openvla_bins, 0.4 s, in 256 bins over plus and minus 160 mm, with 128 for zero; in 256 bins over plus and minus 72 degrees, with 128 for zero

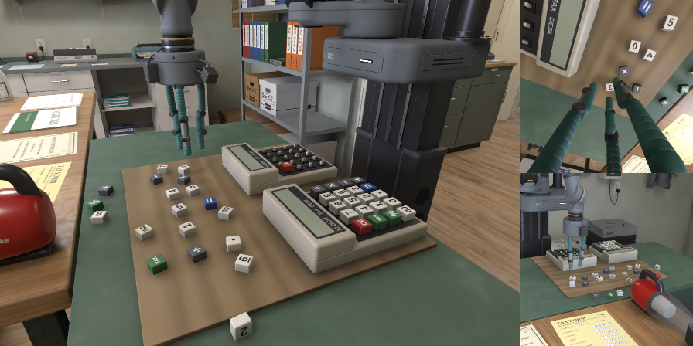R -158 -63 714, 1 91 43, 3 42 -90, 37. Camera 328, 0 -90 -43

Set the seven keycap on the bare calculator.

86 137 143 128 185 155 74
